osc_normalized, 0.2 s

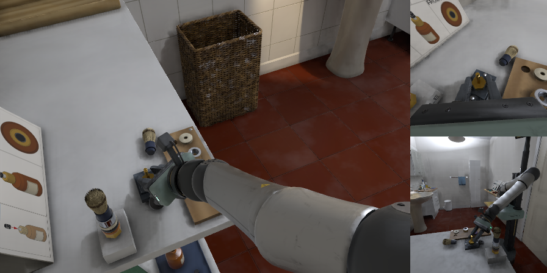R 454 483 43, 71 42 -56, 51 -86 0, 30. Camera -20 505 636, 65 -22 -73, -39 -92 -6

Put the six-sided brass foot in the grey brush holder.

[-0.026, -0.019, 0.056, -0.007, 0.007, -0.001, 0.45]
